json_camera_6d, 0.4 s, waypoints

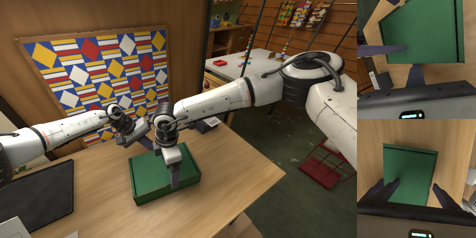R -35 190 544, -1 76 65, 35 61 -71, 116. L -99 141 649, 52 62 59, -80 59 10, 0. Base. Camera 1364, 0 -76 -64
{"right": {"position": [-0.035, 0.190, 0.544], "rotation": [0.938, -0.219, 0.267, 0.346, 0.613, -0.710], "gripper": 0.116}, "left": {"position": [-0.099, 0.141, 0.649], "rotation": [0.283, 0.526, -0.802, -0.803, 0.587, 0.101], "gripper": 0.000}, "base": [0.000, 0.000, 0.000]}

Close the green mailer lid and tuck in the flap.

{"right": {"position": [-0.034, 0.185, 0.540], "rotation": [0.936, -0.222, 0.273, 0.352, 0.607, -0.713], "gripper": 0.116}, "left": {"position": [-0.099, 0.140, 0.648], "rotation": [0.282, 0.523, -0.804, -0.803, 0.587, 0.101], "gripper": 0.000}, "base": [0.000, 0.000, 0.000]}
